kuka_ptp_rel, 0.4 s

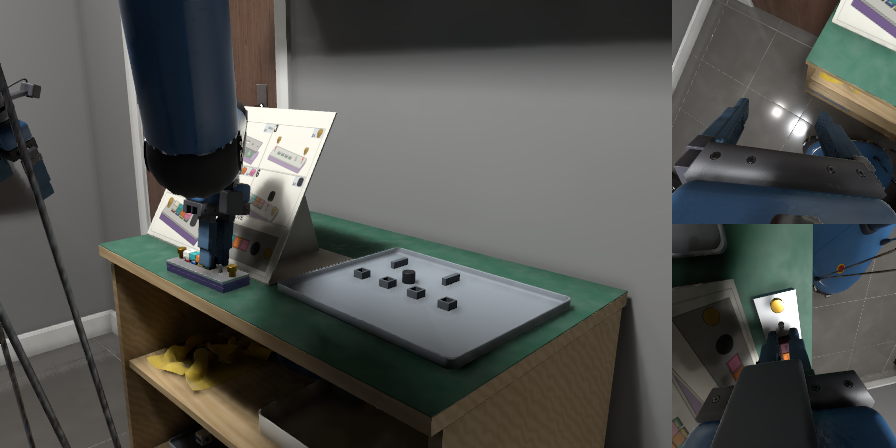R joints -25 16 82 6 -104 140, 464 -10 40, -13 6 -99, -91 40 14, 17. L joints 20 -8 127 0 -91 150, 444 350 148, 44 16 -88, -12 -96 -24, 94. Torso joints 705. Camera -311 -495 329, 91 32 -25, 33 -94 0

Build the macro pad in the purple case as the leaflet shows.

R: PTP_REL {A1 0.04, A2 0.39, A3 -2.38, A4 -0.01, A5 1.84, A6 -0.24}
R: GRIP(0.4)
L: PTP_REL {A1 -0.09, A2 0.36, A3 -0.46, A4 -0.07, A5 -0.04, A6 0.07}
